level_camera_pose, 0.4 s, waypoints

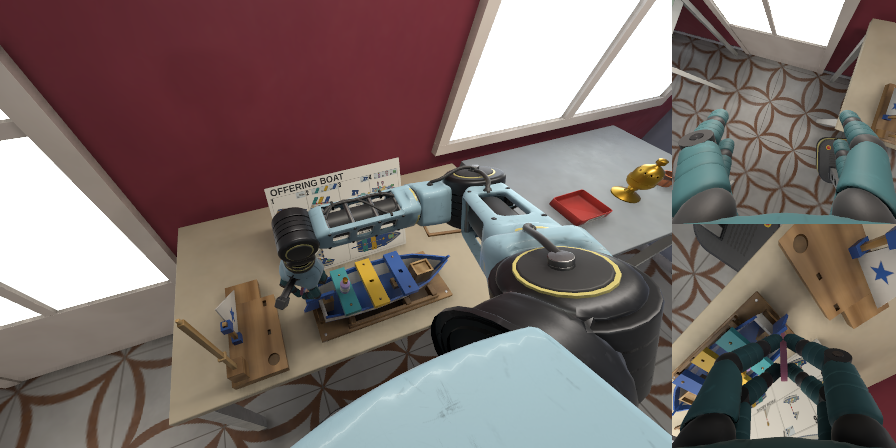R -70 553 282, -2 100 10, -94 -5 33, 0, tips 19 -9 130, 19 7 131, -19 8 130, -19 -8 130. L -567 262 -60, -37 89 28, 78 13 61, 112, tips 19 66 131, 19 -66 131, -19 -66 131, -19 66 131. Base. Camera 758, 0 76 65, 100 0 0
R482638320498600510406495533000t500500500i500500500m500500500r500500500 L358566235463589528578513561112t500500500i500500500m500500500r500500500 B500500500

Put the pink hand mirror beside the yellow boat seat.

R512634332506600507438498578000t500519490i500471480m500472482r500528482
